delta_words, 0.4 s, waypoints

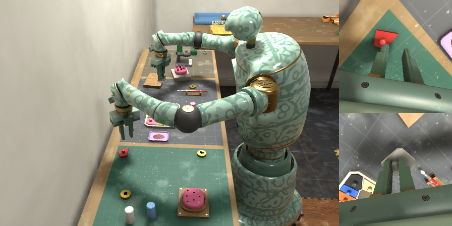R -52 743 1493, -2 100 1, 63 0 78, 13. L -181 764 1006, 0 100 1, 89 0 46, 25. Camera 847, 0 55 84, 100 1 0

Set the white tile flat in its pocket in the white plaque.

R right 13 down 10 near 155 tipnear 1 ccw 16 close 13 L left 17 down 24 near 22 cw 9
